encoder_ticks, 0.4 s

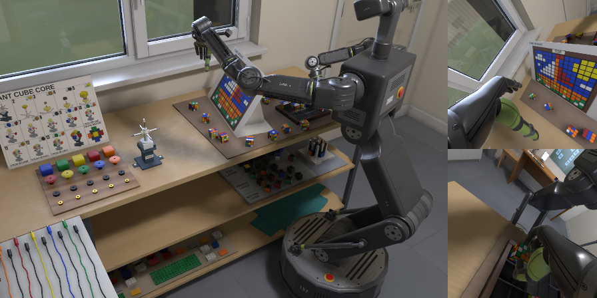R joints 68 52 -89 94 107 -95 -123, 344 -260 50, -2 1 -100, -96 27 2, 18, tips 17 24 107, 18 70 108, 6 45 63, -10 43 56, -22 42 51. L joints 86 29 -43 47 77 -88 -35, 652 254 338, 0 -1 -100, -67 74 -1, 96, tips 15 12 123, 21 -106 124, 4 -106 125, -13 -107 122, -28 -104 102. Torso joints 411. Base. Camera -529 1457 1086, 54 -61 -58, -73 -68 3
2817,2642,1033,3123,3264,971,645,18,17,24,107,18,70,108,6,45,63,-10,43,56,-22,42,51,3030,2375,1559,2581,2920,1042,1652,96,15,12,123,21,-106,124,4,-106,125,-13,-107,122,-28,-104,102,411,0,0,2048

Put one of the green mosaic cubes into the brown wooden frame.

2803,2636,1031,3111,3253,983,635,3,18,34,103,19,60,104,6,45,63,-10,43,56,-21,42,51,3030,2375,1559,2581,2920,1042,1652,96,15,12,123,21,-106,124,4,-106,125,-13,-107,122,-28,-104,102,411,0,0,2048
